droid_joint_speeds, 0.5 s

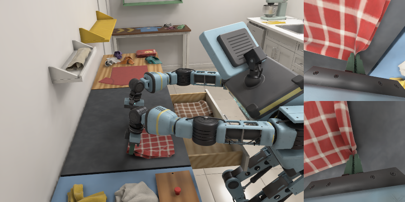R joints 120 33 -83 60 86 -79 -64, 706 -278 832, 20 12 -97, 98 -1 20, 3. L joints 126 -4 -99 38 -91 76 42, 712 20 831, 25 0 -97, 1 100 0, 4. Torso joints 303. Base. Camera 658 977 1600, -5 -88 -46, -100 8 -4

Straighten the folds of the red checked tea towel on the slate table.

[-0.02, -0.04, 0.00, -0.09, 0.00, 0.01, -0.04, 1.00, -0.03, -0.04, 0.00, -0.10, 0.00, -0.02, -0.05, 1.00, 0.000, 0.000, 0.000, 0.000]
